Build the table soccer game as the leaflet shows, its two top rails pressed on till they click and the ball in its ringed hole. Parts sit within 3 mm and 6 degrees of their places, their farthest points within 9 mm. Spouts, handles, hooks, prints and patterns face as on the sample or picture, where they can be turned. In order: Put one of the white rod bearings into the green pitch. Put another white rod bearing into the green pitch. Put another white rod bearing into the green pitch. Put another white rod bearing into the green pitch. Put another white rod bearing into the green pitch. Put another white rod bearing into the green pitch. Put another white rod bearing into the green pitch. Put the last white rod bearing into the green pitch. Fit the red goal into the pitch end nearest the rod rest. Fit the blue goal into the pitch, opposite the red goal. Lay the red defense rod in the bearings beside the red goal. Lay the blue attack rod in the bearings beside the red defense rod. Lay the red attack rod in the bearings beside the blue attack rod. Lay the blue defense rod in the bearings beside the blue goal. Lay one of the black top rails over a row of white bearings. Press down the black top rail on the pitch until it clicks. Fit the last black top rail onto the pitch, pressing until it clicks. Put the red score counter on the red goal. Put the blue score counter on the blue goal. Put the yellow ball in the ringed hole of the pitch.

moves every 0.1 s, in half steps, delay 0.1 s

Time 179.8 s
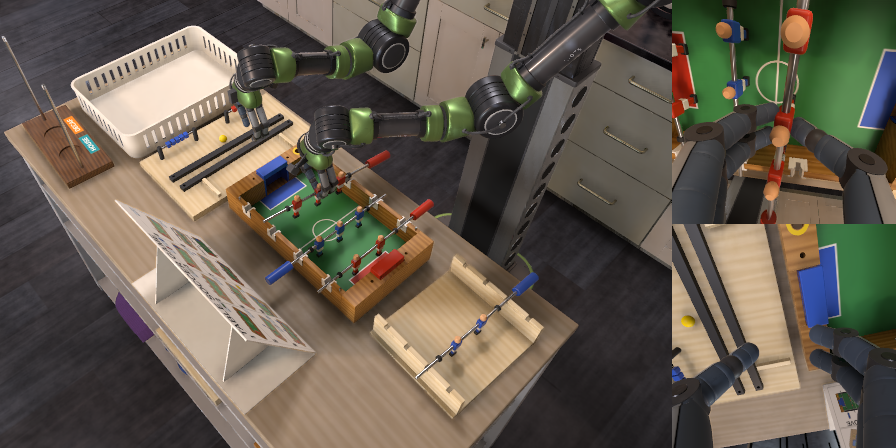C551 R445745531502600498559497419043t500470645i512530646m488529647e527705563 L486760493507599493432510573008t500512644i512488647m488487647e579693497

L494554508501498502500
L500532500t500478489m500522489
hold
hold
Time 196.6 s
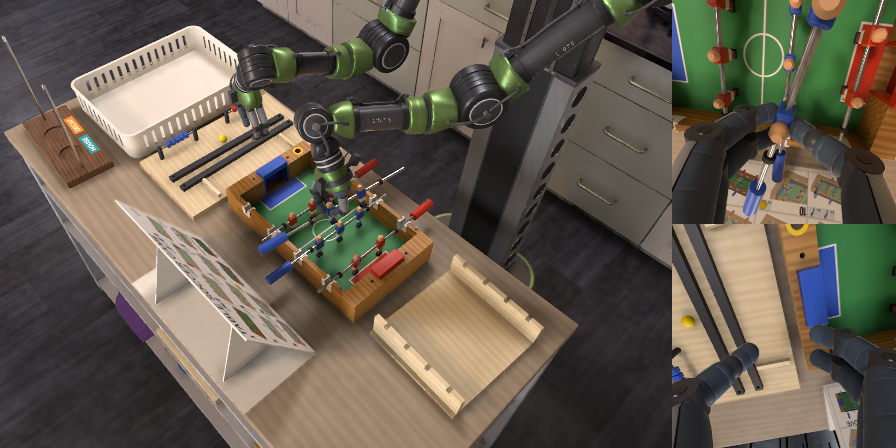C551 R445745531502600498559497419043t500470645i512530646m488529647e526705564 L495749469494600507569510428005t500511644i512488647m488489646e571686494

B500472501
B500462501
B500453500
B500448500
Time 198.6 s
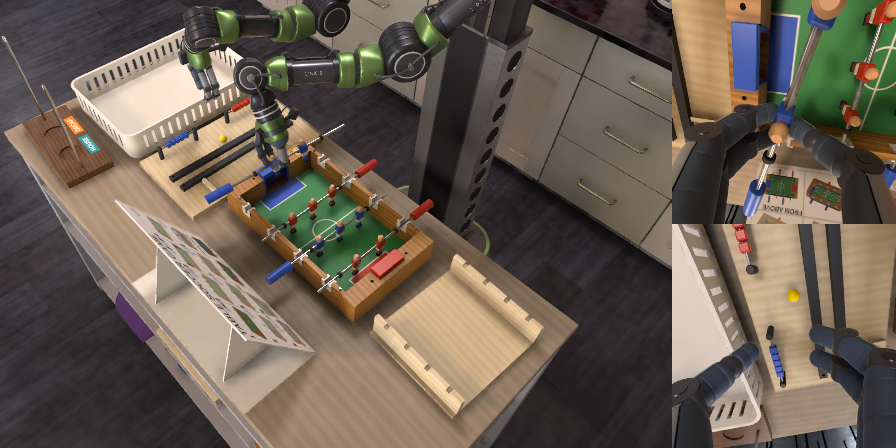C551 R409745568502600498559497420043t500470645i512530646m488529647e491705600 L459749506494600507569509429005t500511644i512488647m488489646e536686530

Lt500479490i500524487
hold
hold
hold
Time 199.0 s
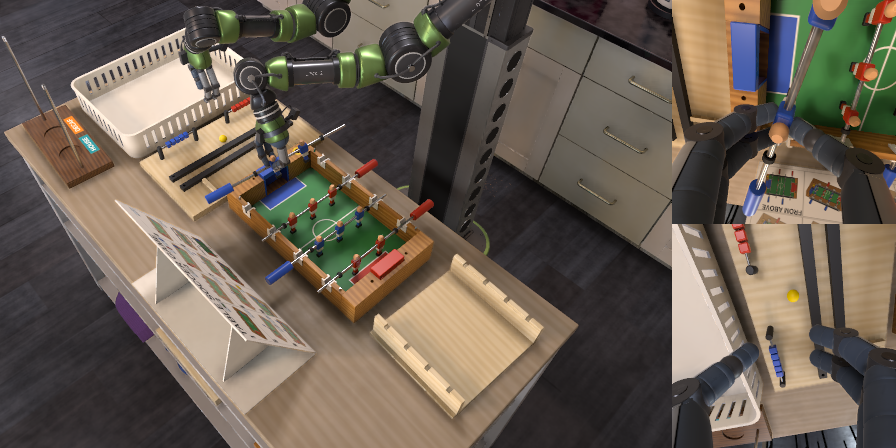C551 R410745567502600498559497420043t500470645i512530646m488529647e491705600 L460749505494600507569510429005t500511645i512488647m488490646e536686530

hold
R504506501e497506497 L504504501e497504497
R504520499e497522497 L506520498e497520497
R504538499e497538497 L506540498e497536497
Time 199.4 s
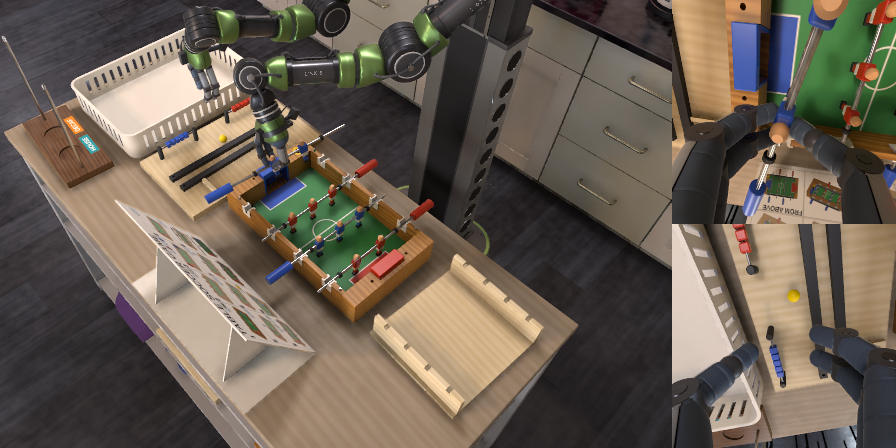C551 R409746568502600498559497420043t500470645i512530646m488529647e491706600 L459750505494600507569510429005t500511645i512488647m488490646e536687530

R504552499e497550499 L504552499e495546497
R502556499e497554499 L502556499e495550497
R503550501e497554497 L503548501e496552499
R503534501e497540497 L503532501e497538499
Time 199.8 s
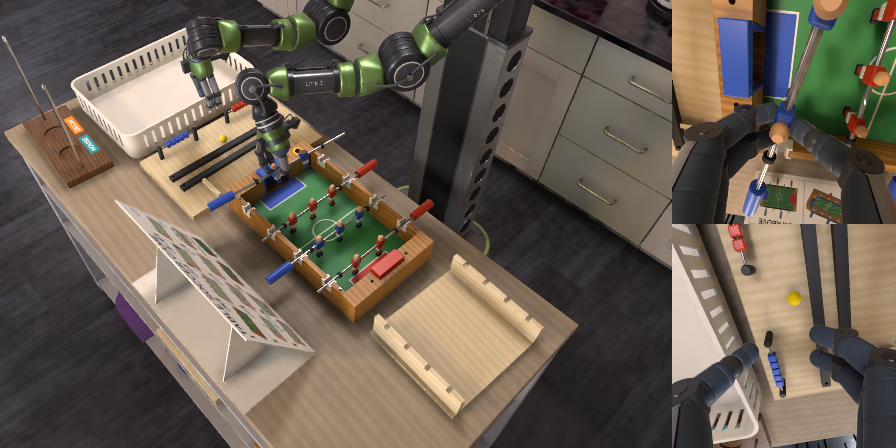C551 R409754567502600498559497420043t500470645i512530646m488529647e491715600 L460758505494600507569510429005t500511645i512488647m488490646e536696530

hold
hold
hold
L504500501
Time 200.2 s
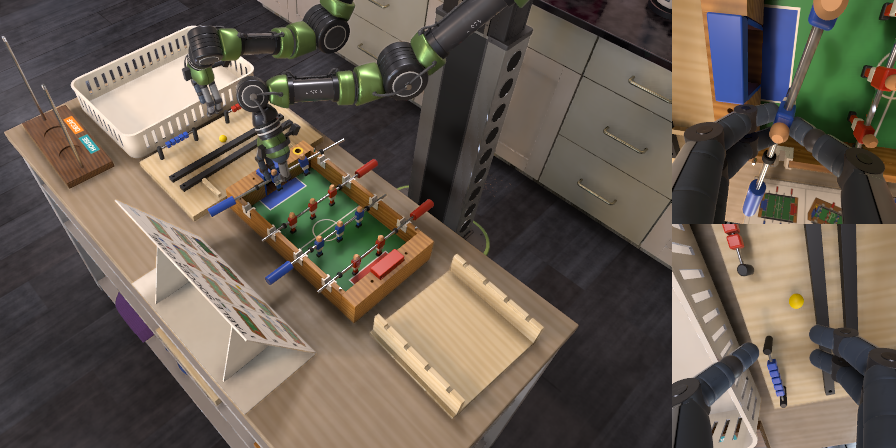C551 R409757568502600498559497420043t500470645i512530646m488529647e491718600 L459761505494600507569510429005t500511645i512488647m488490646e536699530

L504514501
L504526501
L504538501
L504538499501502502500
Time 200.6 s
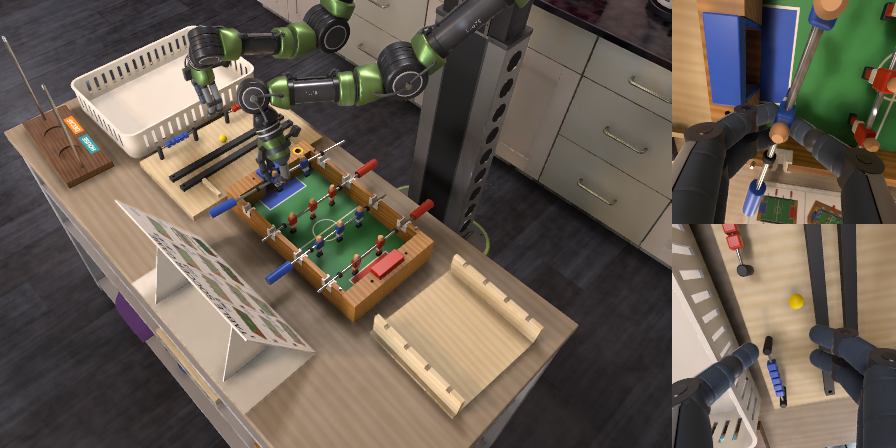C551 R409758568502600498559497420043t500470645i512530646m488529647e491717600 L460764505494600507569510429005t500511645i512488646m488490646e536698530

L504528499
hold
hold
hold
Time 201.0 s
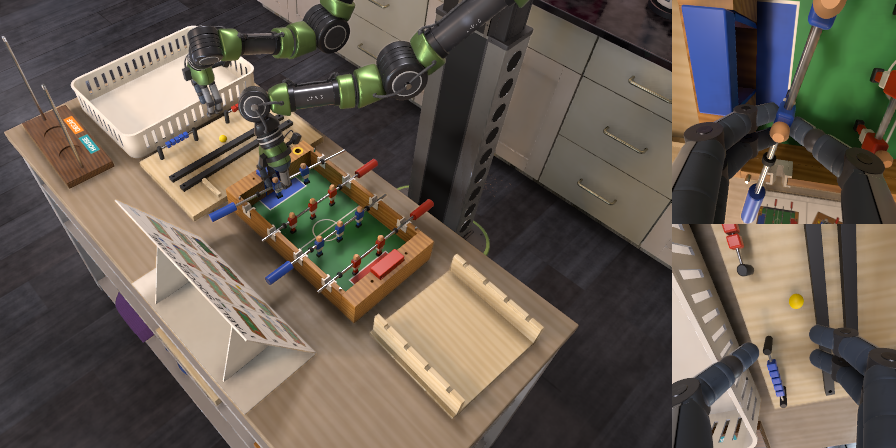C551 R409758568502600498559497420043t500470645i512530646m488529647e491717600 L460769505493599507569510428005t500511645i512488647m488490645e536698530

L504500501
hold
hold
hold
hold
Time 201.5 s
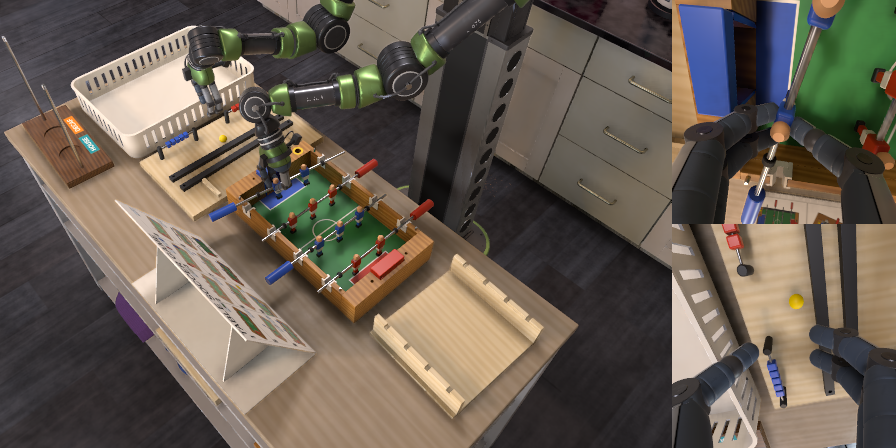C551 R409758568502600498559497420043t500470645i512530646m488529647e491717600 L460769505493599507569510428005t500511645i512488647m488490645e536699530

L504498501
hold
Li500525486m500515493
hold
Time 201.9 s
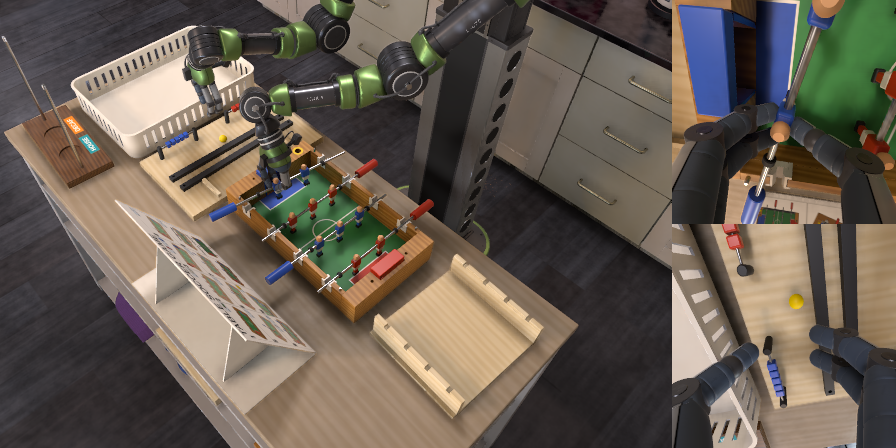C551 R409758568502600498559497420043t500470645i512530646m488529647e491717600 L460769505493599507569510428005t500511645i512488647m488490645e536699530

hold
L504498499498494501500
L504496499497488503500
L503494497496478508500
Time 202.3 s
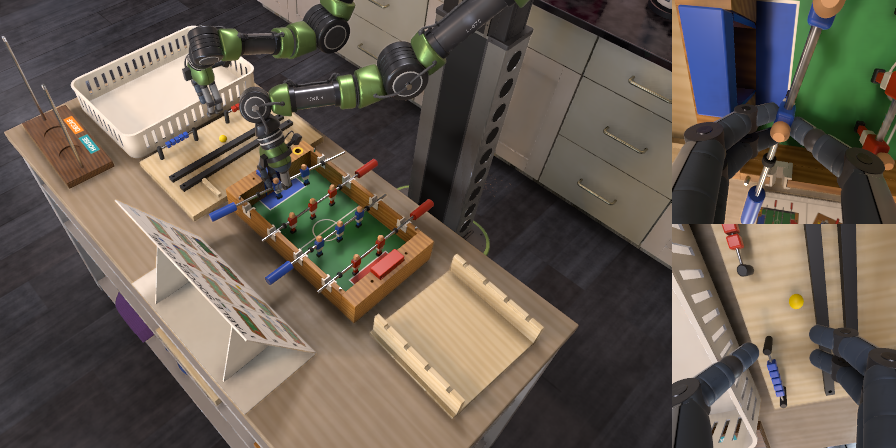C551 R409758568502600498559497420043t500470645i512530646m488529647e491717600 L460769505492599506571510430005t500511645i512488646m488490645e536699530

L503492497497470509500
L503492495497470509500
L503492495497476509500
hold
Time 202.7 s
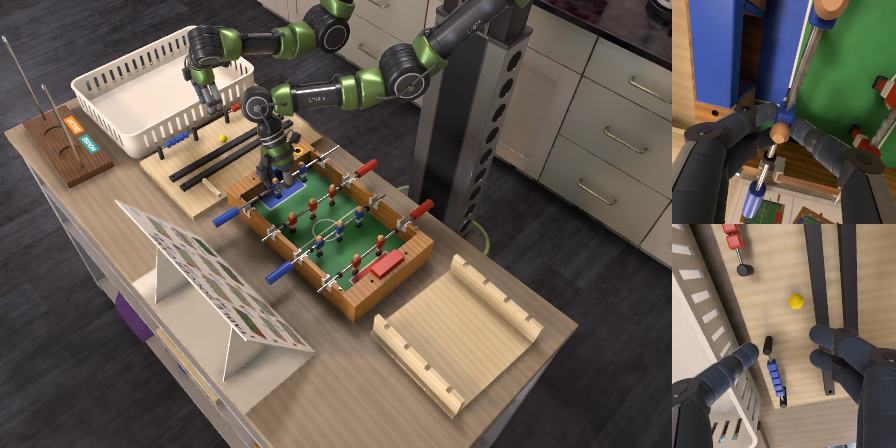C551 R409758568502600498559497420043t500470645i512530646m488529647e491717600 L460769505487599503579512440005t500511645i512488646m488490645e538700530

L504496499499492503500
hold
hold
hold
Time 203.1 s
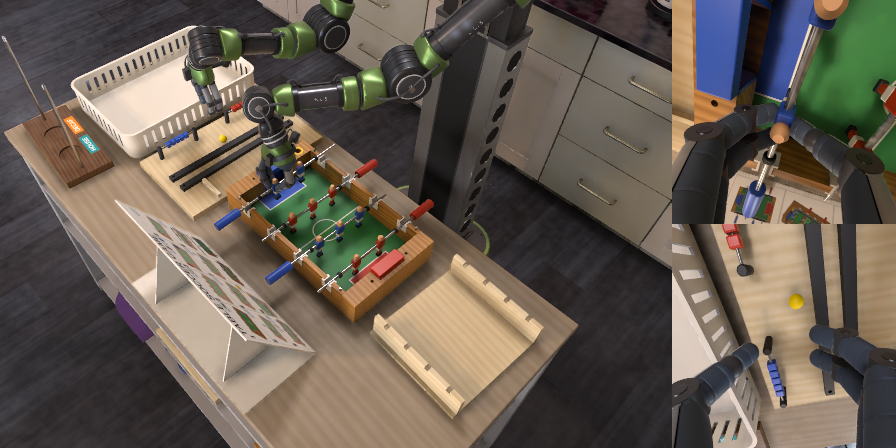C551 R409758568502600498559497420043t500470645i512530646m488529647e491717600 L460768504485599501582513444005t500511645i512488646m488490645e538701530

hold
hold
L503496501
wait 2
L502496499497500505500
L502500499493500511500
L502504499489498512500
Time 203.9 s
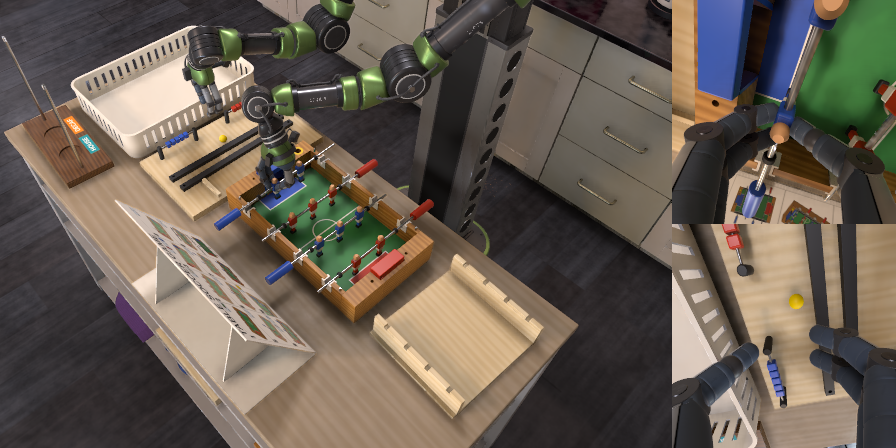C551 R409758568502600498559497420043t500470645i512530646m488529647e491717600 L459768504483599500581514444005t500511645i512488646m488490645e539702530

L503506501
L503508501
L503512501499500503500
L502512499
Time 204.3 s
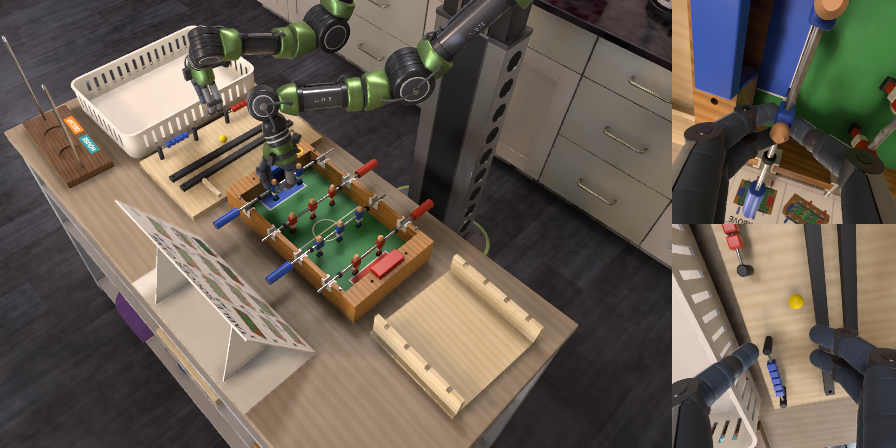C551 R409758568502600498559497420043t500470645i512530646m488529647e491717600 L459770504480598497581515444005t500511645i512488646m488490645e541703532

L504512499
L504512499
L504512501
L504512501
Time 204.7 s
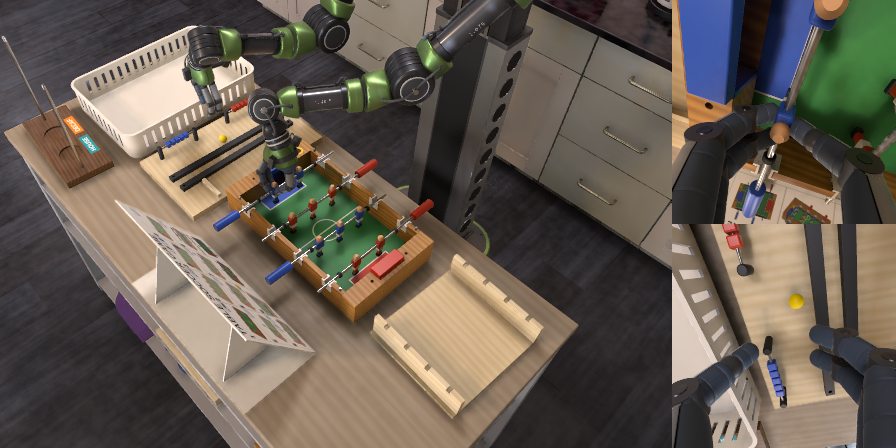C551 R409758568502600498559497420043t500470645i512530646m488529647e491717600 L459772504480598497581515444005t500511645i512488646m488490645e541703531

L503512501
L503510501
hold
L504502499
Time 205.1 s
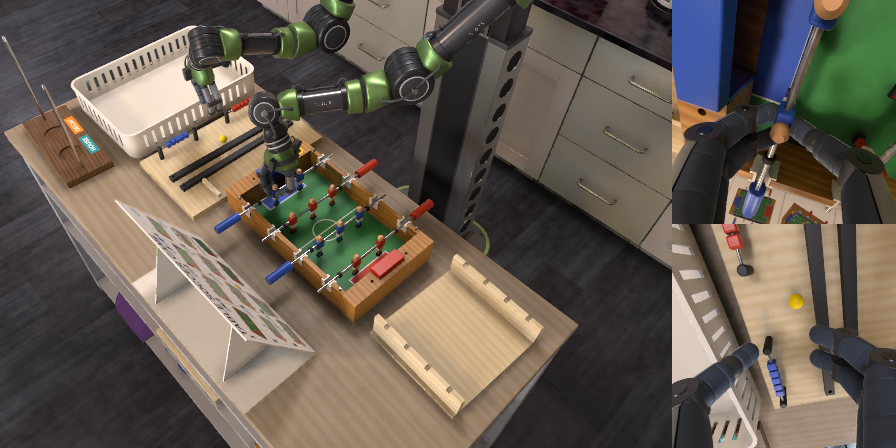C551 R409758568502600498559497420043t500470645i512530646m488529647e491717600 L459775504480598497581515444005t500511645i512488646m488490645e540703531

hold
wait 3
Rt500504500i500495500m500495500 L503500501t500485493i500518491m500511496
Lt500496498i500506498m500503499
Rt500504500i500495500m500495500 Lt500501500i500499500m500499500
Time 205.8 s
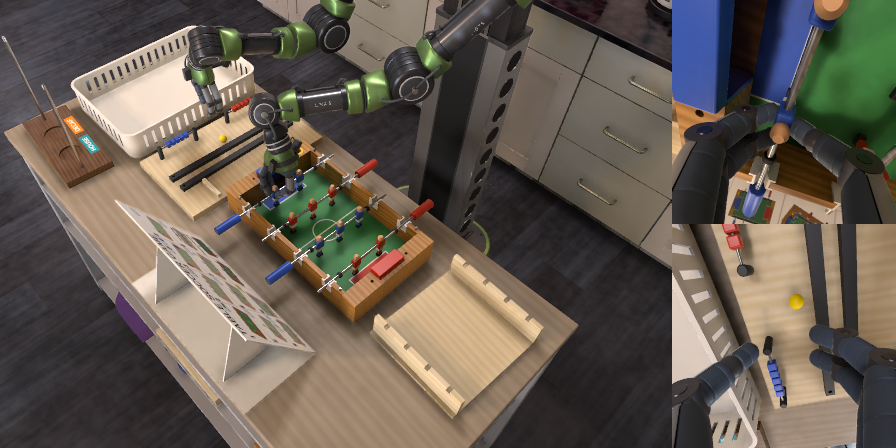C551 R409758568502600498559497420039t500471645i512528646m488527647e491717600 L459775504480598497581515444006t500512645i512488646m488490646e540703531

Rt500504500i500495500m500495500 Lt500502500i500498500m500498500
Rt500504500i500496500m500496500 L504500501t500503500i500497500m500496500
Rt500504500i500497500m500497500 Lt500504500i500496500m500495500
Ri500498500m500498500 Lt500507500i500493500m500490501
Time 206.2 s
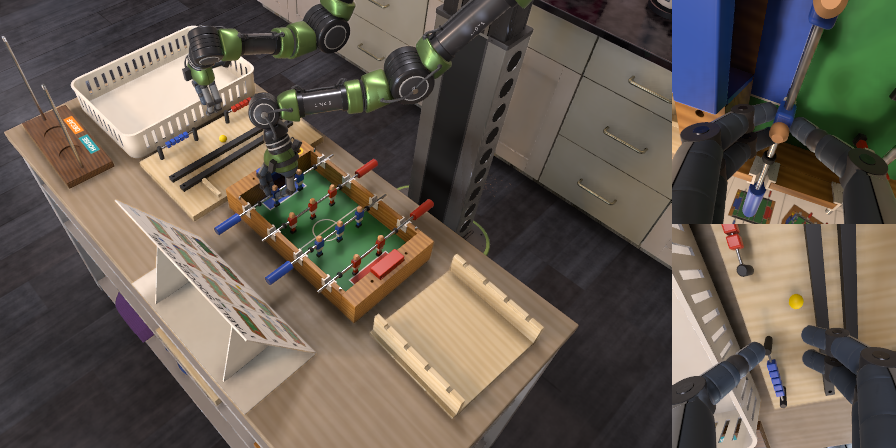C551 R409758568502600498559497420028t500476645i512522646m488522646e491717600 L459775504480598497581515444011t500515645i512485647m488488645e540703531

Rm500499500 Li500495500m500490501
Rt500502500i500498500m500498500 Lm500494501
Rt500499500i500500501m500499500 Lm500499501
R506500498t500500501i500500501m500501500 L502496499m500501500
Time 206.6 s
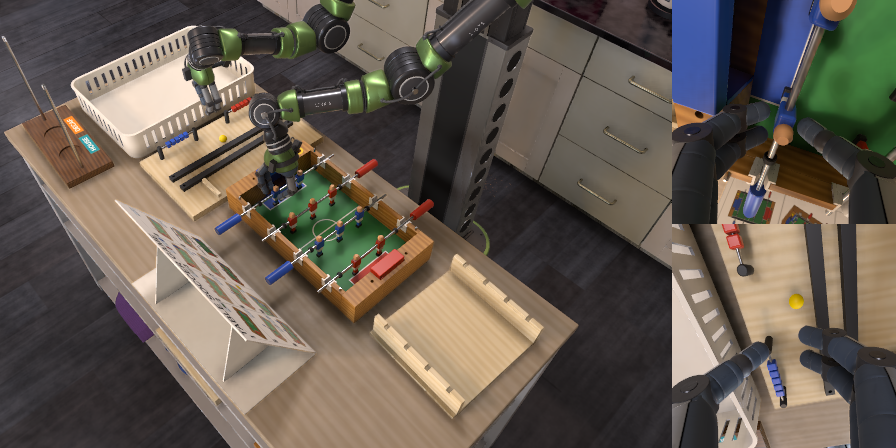C551 R409758568502600498559497420024t500479645i512520646m488520646e491717600 L459775504480598497581515444025t500521645i512480647m488478646e540703531

R510506486500496500500i500501500m500501500 L502486499
R520514470500492500500 L502472499
R532526450500488500500 L504448499
R542534434501484502500 L506428494499500504500
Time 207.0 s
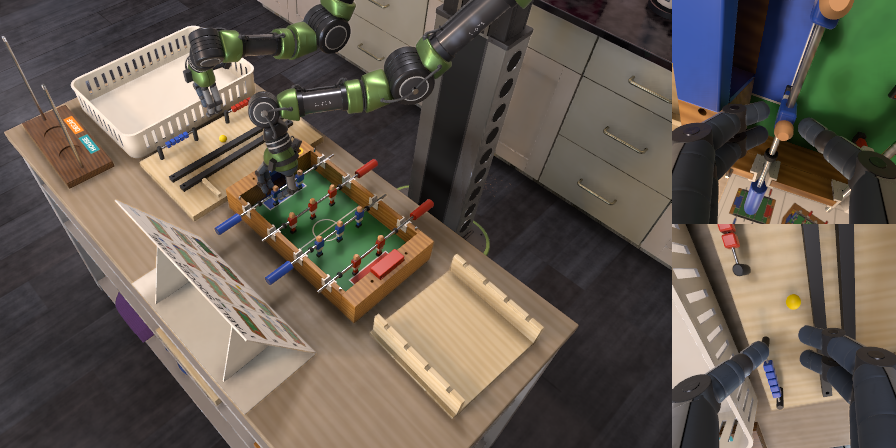C551 R411759565502600498561497421025t500478646i512521647m488521646e492718599 L459773504480598497581515444025t500521645i512479647m488479646e541703531

R540532436501484502500 L509404482496496514500
R534524449500486500500 L514388470491494524500
R521514468 L517376455486490534500
L523370442484488543500
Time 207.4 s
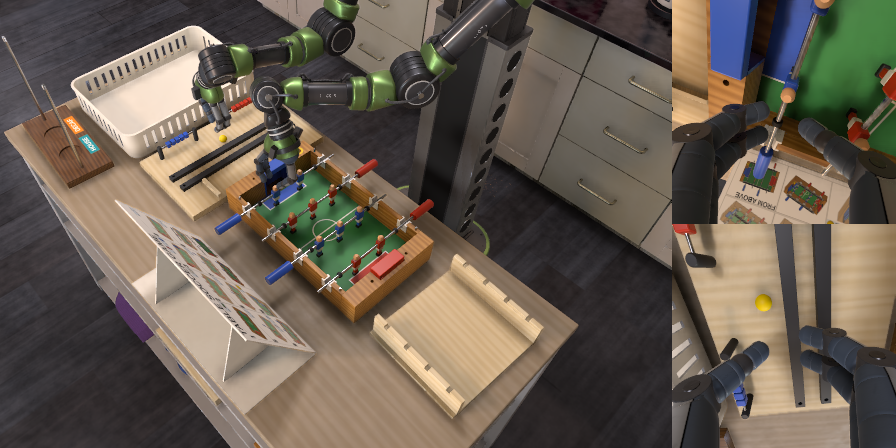C551 R417764555502600499568498427025t500478646i512521647m488521646e495718597 L460757501472596493581520445025t500521645i512479647m488479646e547708531

L532372429483484545500
L541380419483482543500
L554398407482478535500
L565420397484474528500
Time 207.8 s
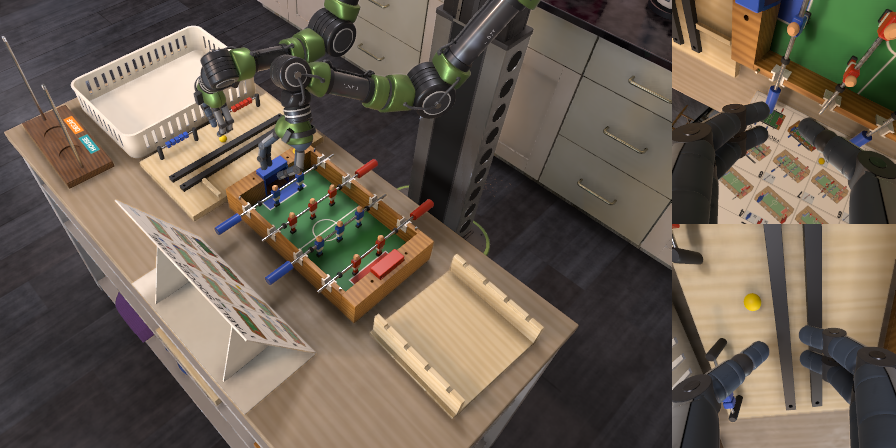C551 R417765554502600498568497427025t500478646i512521647m488521646e495718597 L464737489451585482579535449025t500521645i512479647m488479646e557714530

L579450386488472521500
R503498501 L588472381492470513500
L595486379494470508500
L598494380497470505500
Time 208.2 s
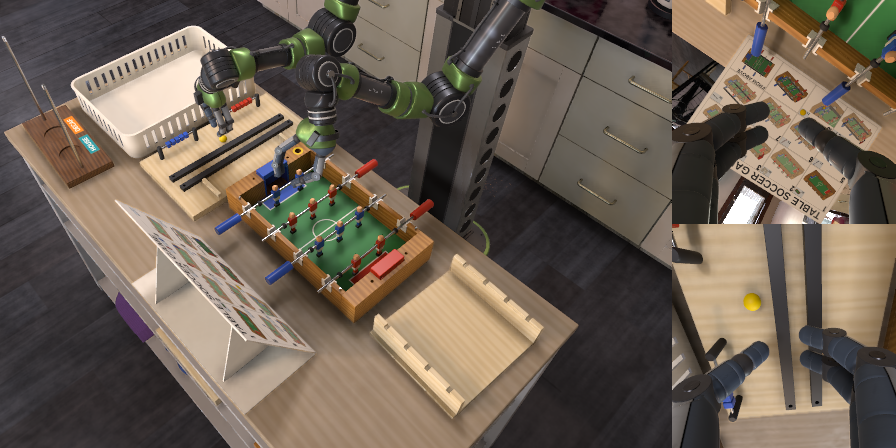C551 R417765554502600498568497427025t500478646i512521647m488521646e495718597 L476729471445578468582541459025t500521645i512479647m488479646e564717525

L600498379499468504500
L600500381501468502500
L602500381503468501500
L602500381504470501500
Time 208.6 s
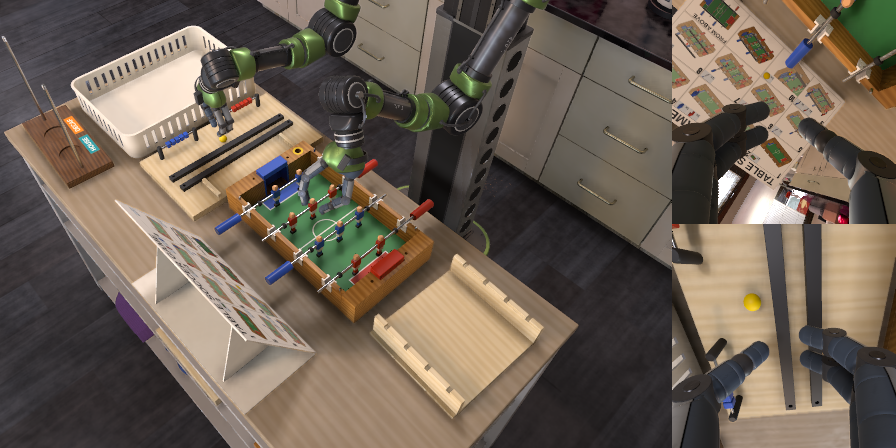C551 R417765554502600498568497427025t500478646i512521647m488521646e495718597 L492729451450576459587543474025t500521645i512479647m488479646e569718520

L603502383506470500500
L603502383507472502500
L605502382509472501500
L605502382509472503500
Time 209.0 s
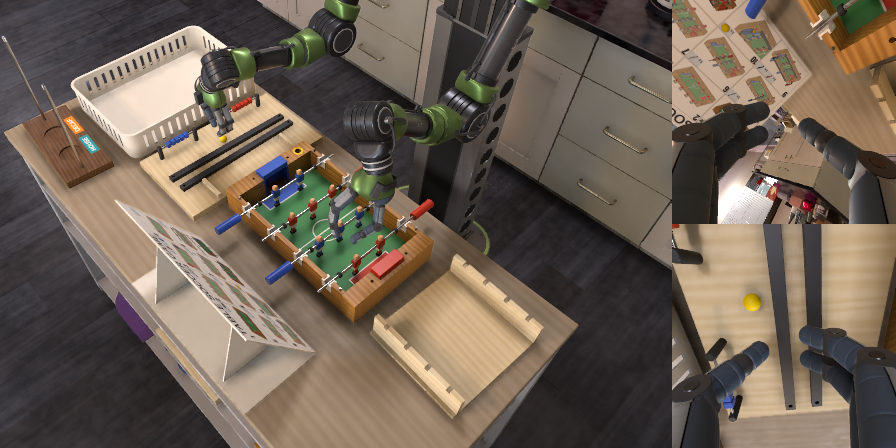C551 R417765554502600498568497427025t500478646i512521647m488521646e495718597 L508729431457578455589544490025t500521645i512479647m488479646e572716511

L605502382509472503500
L605504384511474503500
L605506382512476505500
L604510385512476505500
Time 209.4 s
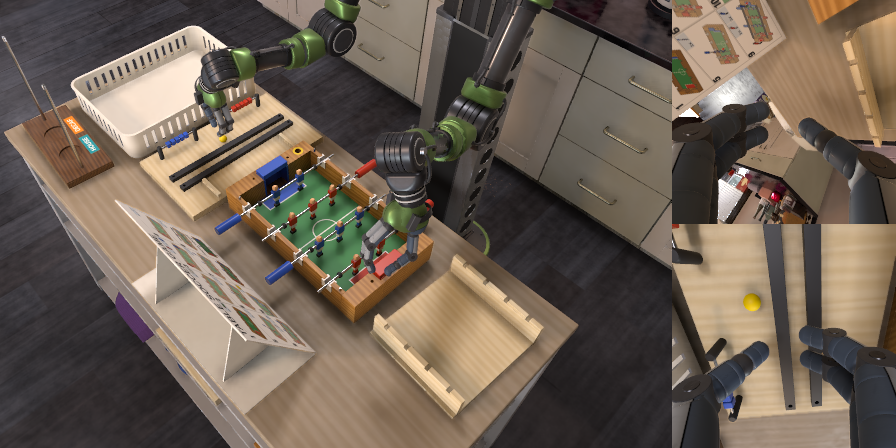C551 R417765554502600498568497427025t500478646i512521647m488521646e495718597 L527730409462580454588546508025t500521645i512479647m488479646e575712500

L600516388511478507500
L590518395507480508500
L572516418504484507500
L552512441502488506500
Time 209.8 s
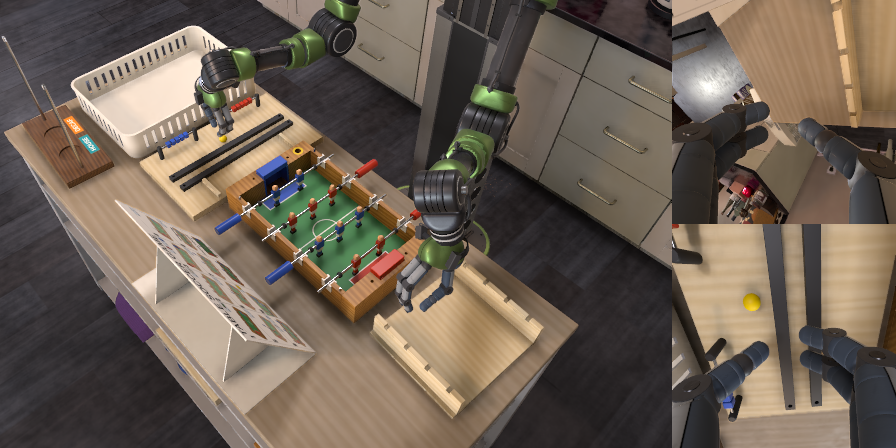C551 R417765554502600498568497427025t500478646i512521647m488521646e495718597 L541733393464581454585548519025t500521645i512479647m488479646e579707489

L529506467
hold
hold
hold
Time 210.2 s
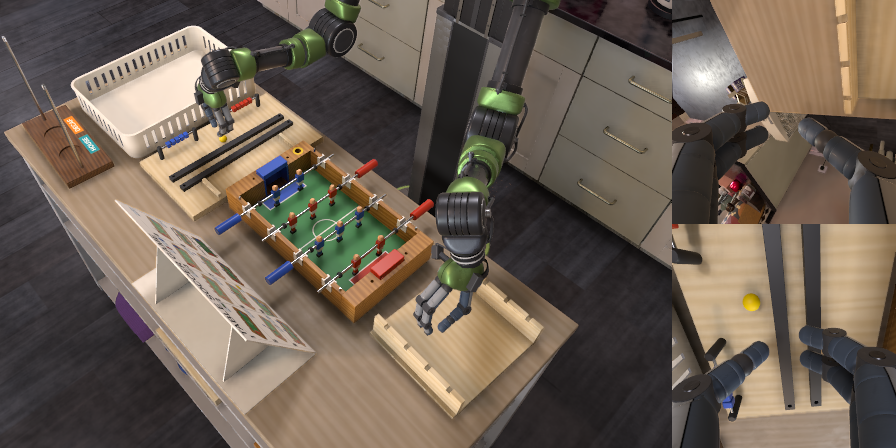C551 R417765554502600498568498427025t500478646i512521647m488521646e495718597 L546734387465581453584550523025t500521645i512479647m488479646e581705487

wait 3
L499498504
L497498505
hold
hold
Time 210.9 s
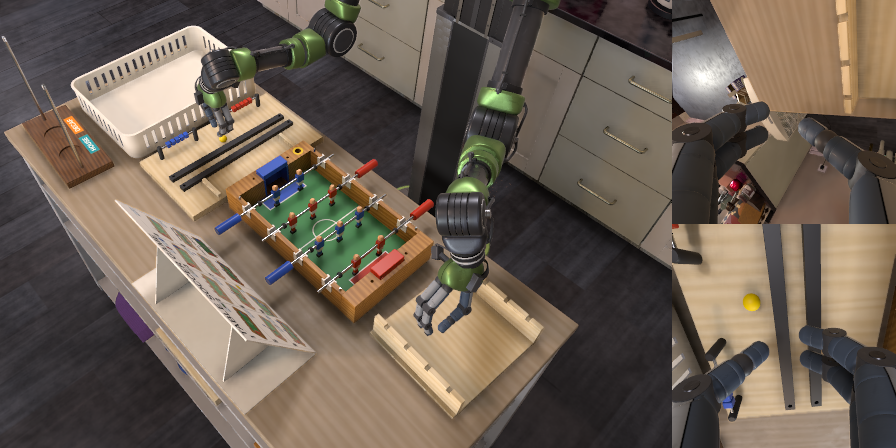C551 R417765554502600498568498427025t500478646i512521647m488521646e495718597 L545734387465581453584550523025t500521645i512479647m488479646e581705487

hold
hold
R501504502 L501504504
R501518502e497516499 L501518504e499516498
R501536502e497534499 L501536504e499534498
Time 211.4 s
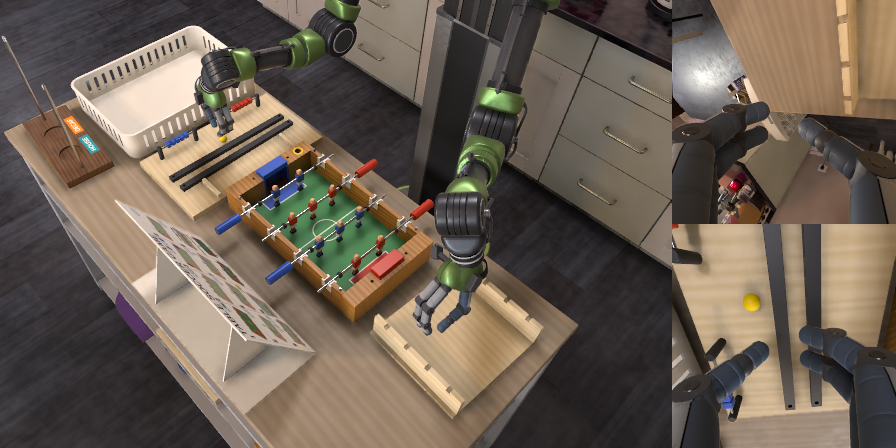C551 R417766554502600498568498427025t500478646i512521647m488521646e495718597 L545735387465581453584550523025t500521645i512479647m488479646e581706487

R501552502e499550498 L501550502e499548498
R501558502e499554498 L501556502e499554498
R501554502e497554499 L501552502e499554496
R501538502e497546497 L501538502e497544497
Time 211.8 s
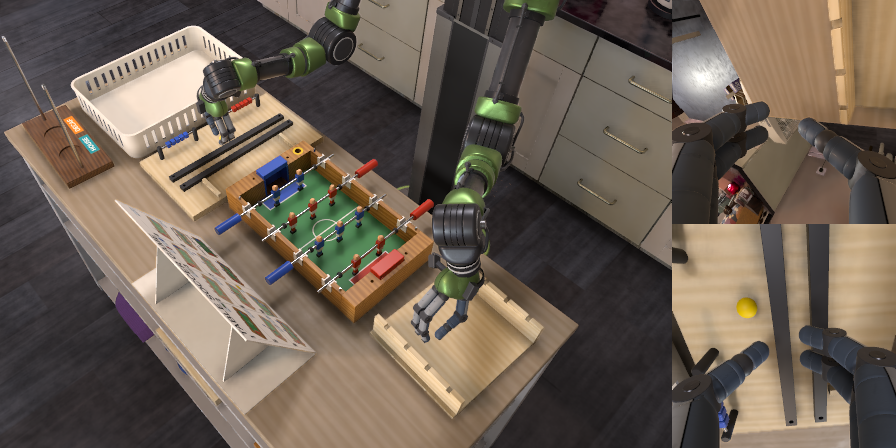C551 R417776554502600498568497427025t500478646i512521647m488521646e495727597 L545745387465581453584550523025t500521645i512479647m488479646e581715487

hold
hold
hold
hold
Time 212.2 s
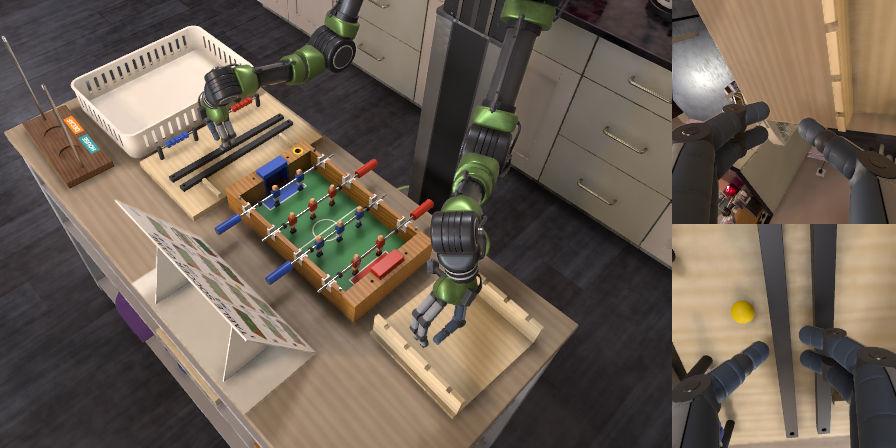C551 R417777554502600498568498427025t500478646i512521647m488521646e495731597 L545747387465581453584550523025t500521645i512479647m488479646e580718487

R501508504
R499516504
R499530504
R499538504
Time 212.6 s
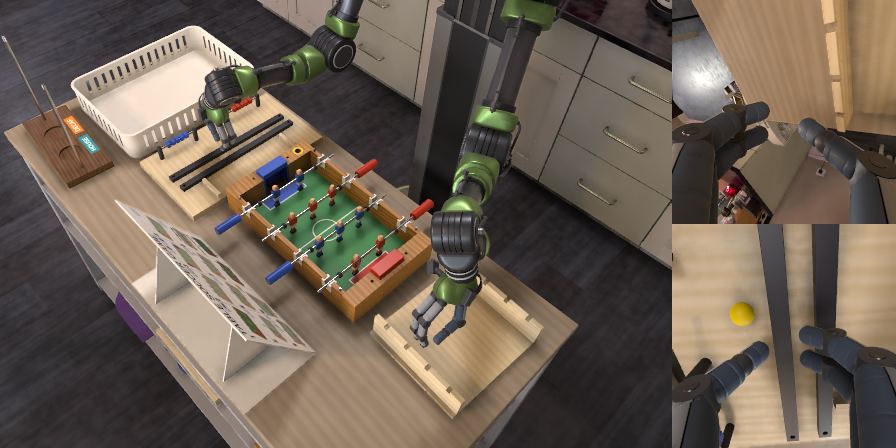C551 R417779554502600498568498427025t500478646i512521647m488521646e495731597 L545747387465581453584550523025t500521645i512479647m488479646e580718487

R499538504
R501532504
R501520502
hold
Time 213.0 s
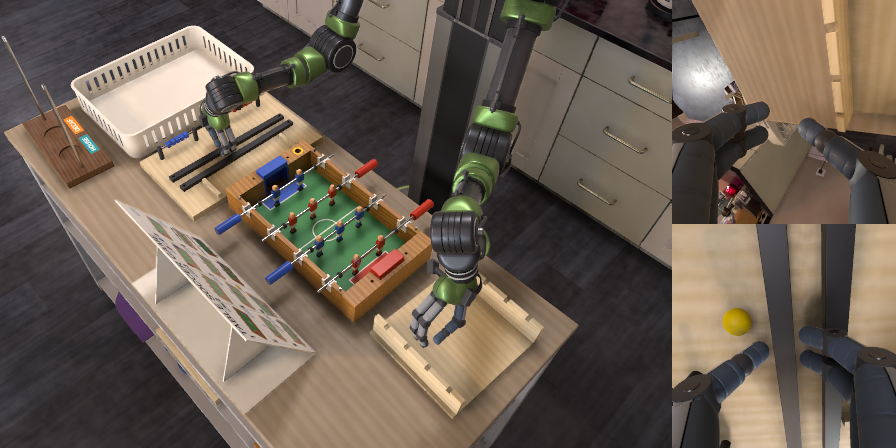C551 R417785554502600499568498427025t500479646i512521647m488521646e495731597 L545747387465581453584550523025t500521645i512479647m488479646e580718487

R501504502498500501500
Rt500499500 L501498502
hold
hold
Rt500504500i500495500m500495500
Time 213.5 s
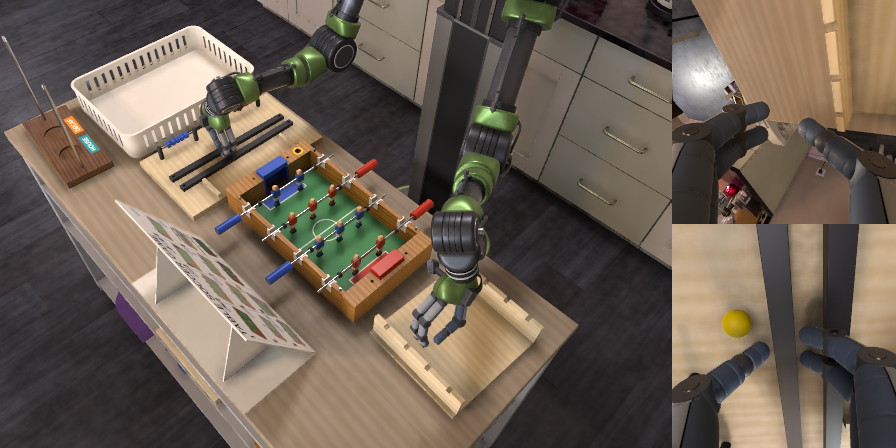C551 R417785555501600498568498427025t500479645i512521647m488521646e495731597 L545747387465581453584550523025t500521645i512479647m488479646e580718487

hold
R503504501500500500500t500504500i500495500m500495500
R503504501t500505500i500495500m500495500
Ri500495500m500495500
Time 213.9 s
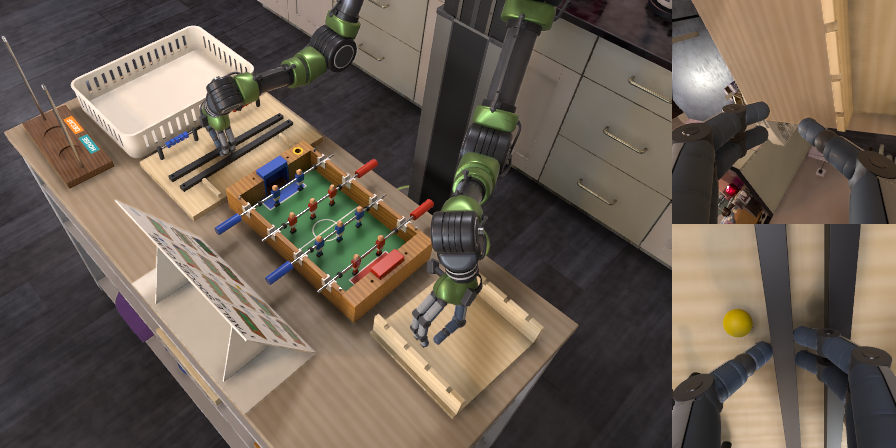C551 R417785555501600499568498427017t500482645i512516647m488516647e495731597 L545747387465581453584550523025t500521645i512479647m488479646e580718487

Rt500499500i500498500m500499500
Rt500511496i500492497m500492497
Rt500523489i500483492m500484492
Rt500531483i500477489m500477489
Rt500529484
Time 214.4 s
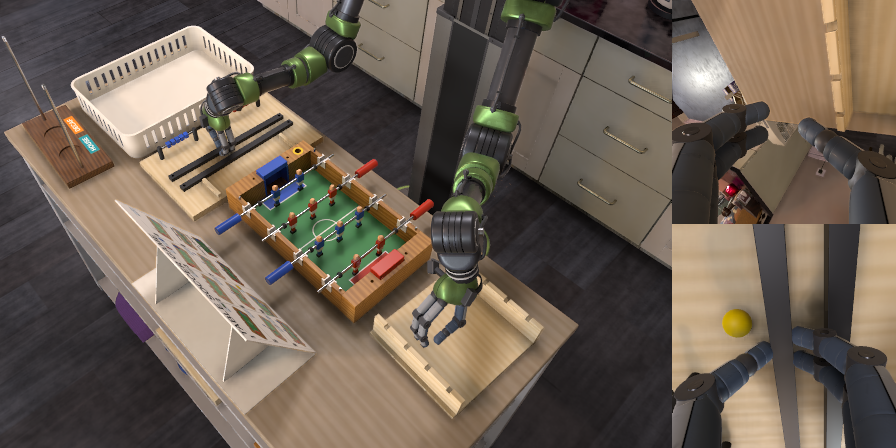C551 R417785554501600499568498427013t500484644i512514646m488514646e495731597 L545747387465581453584550523025t500521645i512479647m488479646e580718487

R501496502i500477489
R501486502m500477489
R501468502t500527485
R502444499
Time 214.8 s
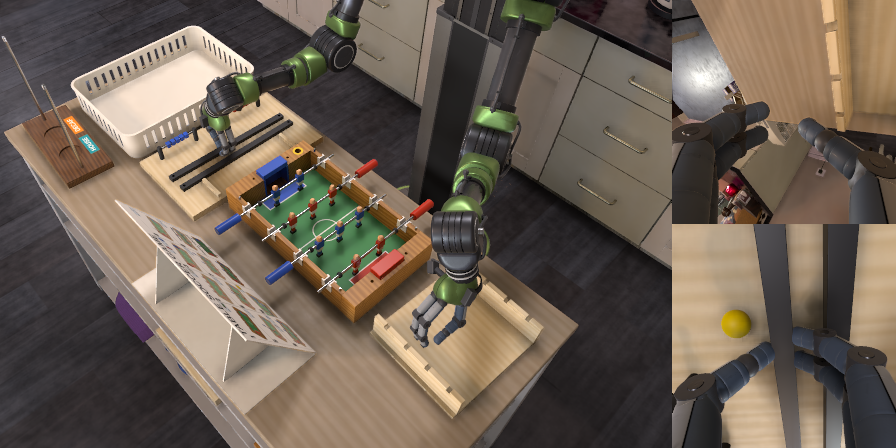C551 R417784554502600498568498427012t500485644i512514646m488514646e495731597 L545747387465581453584550523025t500521645i512479647m488479646e580718487

R508424493500496500500
R514408479500488500500
R528404457500476500500
R541406432500464500500
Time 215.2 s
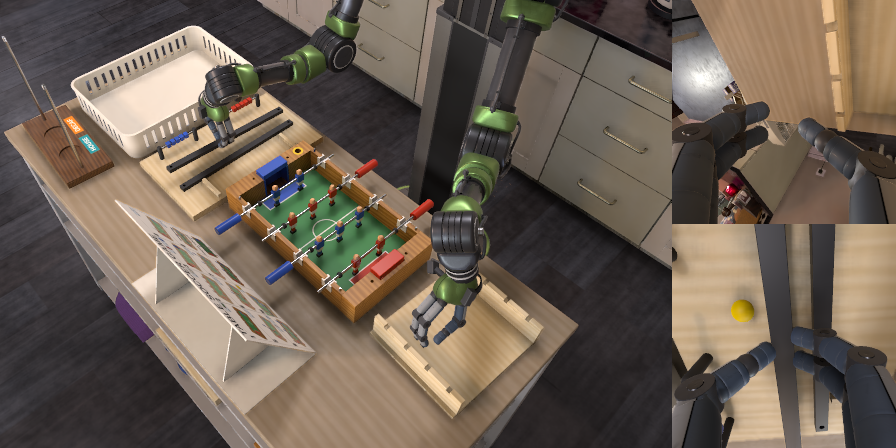C551 R418772552501600498571498429012t500485644i512514646m488514646e495730596 L545747387465581453584550523025t500521645i512479647m488479646e581718487

R557420410500452500500
R566438392500444500500t500525487i500481490m500474487
R573460382500438500500
R577478374500434500500t500522489i500480490m500472485
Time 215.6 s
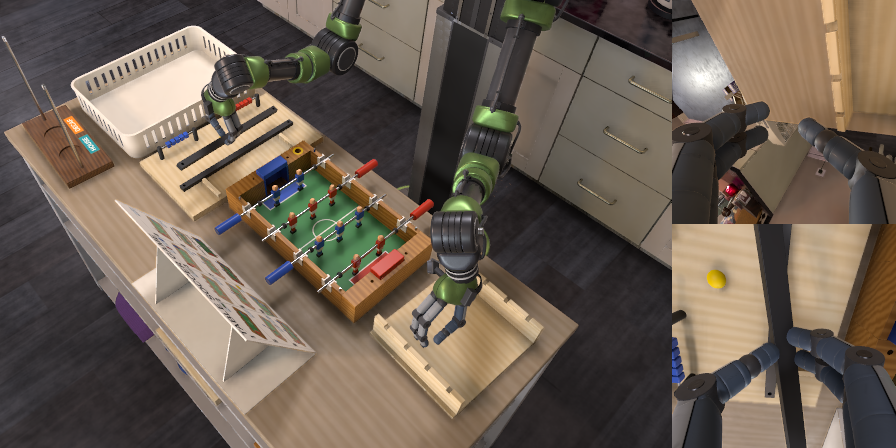C551 R428759535501600499589498455009t500488642i512511646m488516647e498729590 L545747387465581453584550523025t500521645i512479647m488479646e580718487

R578490372500434500500
R580496371500434500500
R580498371498434501500
R580498371497434499500
